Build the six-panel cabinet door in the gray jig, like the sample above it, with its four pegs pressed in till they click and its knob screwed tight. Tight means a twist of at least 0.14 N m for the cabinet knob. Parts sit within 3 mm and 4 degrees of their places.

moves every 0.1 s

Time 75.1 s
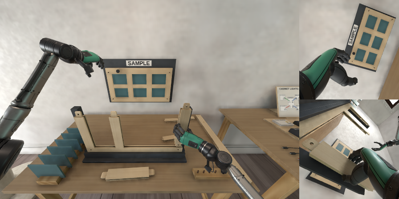C527 R548608361500500600400500500047t515514624i521576625m504576626r488578621l472572609e595608233 L427530391469572562449542425066t515494624i521412626m504413626r488412622l472411609e404562287 E500524

hold
hold
hold
R500503502500500499500
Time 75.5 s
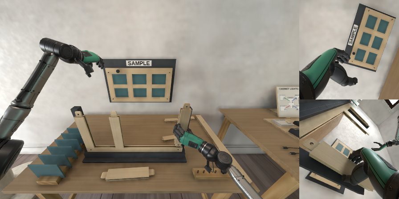C527 R548608361500500600400500500047t515514624i521576625m504576626r488578621l472572609e594609233 L427530391469572562449542425066t515494624i521412626m504413626r488412622l472411609e404562287 E500524

R500507504501500498500
R501508505
R501506505501500499500
R500503503501501499500
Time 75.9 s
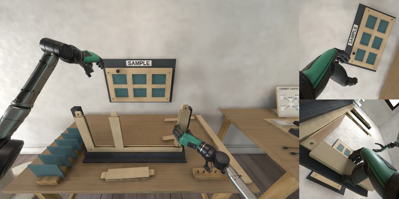C527 R548611364500498600400502500047t515514624i521576625m504576626r488578621l472572609e591610234 L427530391469572562449542425066t515494624i521412626m504413626r488412622l472411609e404562287 E500524

R501501501
hold
hold
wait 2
R500500501
